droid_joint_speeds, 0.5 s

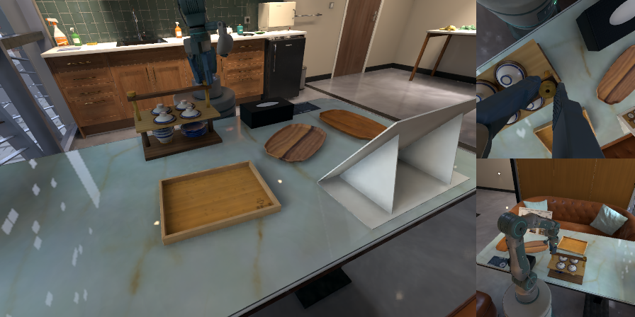R joints 39 -7 130 6 54 26, 307 -192 969, 9 4 -99, 92 37 10, 26. Torso joints 56. Base. Camera 988 -703 1187, -60 57 -56, 71 71 -3

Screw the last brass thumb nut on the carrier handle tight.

[-0.07, -0.03, 0.03, -0.23, -0.10, 2.29, 1.00, 0.000, 0.000, 0.000, 0.000]
